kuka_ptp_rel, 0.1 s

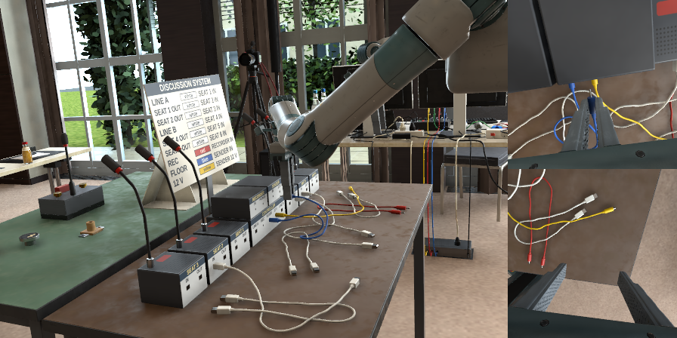R joints 46 83 -61 126 81 -85 42, 381 -463 238, -10 0 -99, 0 -100 0, 90. L joints 48 4 -63 81 45 -101 61, 576 -49 106, -1 0 -100, -2 -100 0, 12. Torso joints 886. Base. Camera 46 1338 516, 41 -89 -21, -91 -40 -8

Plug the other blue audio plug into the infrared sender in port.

R: PTP_REL {A1 0.01, A2 -0.01, A3 0.01, A4 0.04, A5 -0.01, A6 -0.02, A7 0.05}
L: PTP_REL {A1 0.05, A2 0.00, A3 0.05, A4 -0.14, A5 0.01, A6 0.05, A7 -0.12}
L: GRIP(0.0)
